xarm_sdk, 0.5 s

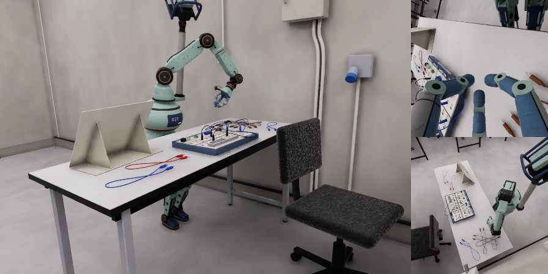R 276 201 912, -17 -73 -66, 16 64 -75, 18, tips 0 -17 147, 15 9 146, -15 8 146. Base. Camera 1533 -1462 1174, -62 75 -23, 78 63 -3
arm.set_servo_cartesian([276.4, 201.1, 911.9, -131.5, 0.1, 166.5])
arm.set_gripper_position(110)
arm.move_thumb(0.0, -17.1, 147.0)
arm.move_index(14.9, 8.6, 146.5)
arm.move_middle(-15.2, 8.3, 146.3)
base.move(0.0, 0.0, 0.0)

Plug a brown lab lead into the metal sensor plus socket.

arm.set_servo_cartesian([276.4, 200.2, 912.1, -131.5, 0.1, 166.5])
arm.move_thumb(0.0, -17.0, 146.9)
arm.move_index(14.7, 8.4, 146.4)
arm.move_middle(-15.2, 8.4, 146.2)
base.move(18.3, 59.3, -0.1)
